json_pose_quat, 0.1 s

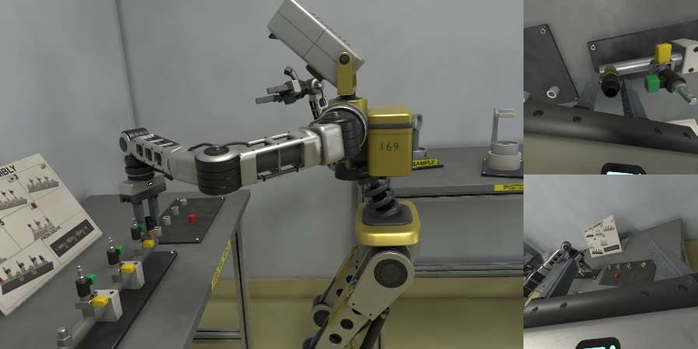R 351 -305 348, 77 63 -7, 58 -74 -34, 110. L 516 300 99, 0 0 -100, 25 97 0, 34. Base. Camera -28 1153 472, 26 -93 -27, -96 -25 -7
{"right": {"position": [0.351, -0.305, 0.348], "rotation": [0.339, -0.721, -0.122, -0.592], "gripper": 0.110}, "left": {"position": [0.516, 0.300, 0.099], "rotation": [0.000, -0.128, -0.992, -0.001], "gripper": 0.034}, "base": [0.000, 0.000, 0.000]}

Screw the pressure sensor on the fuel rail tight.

{"left": {"rotation": [0.000, -0.111, -0.994, -0.001], "gripper": 0.040}}
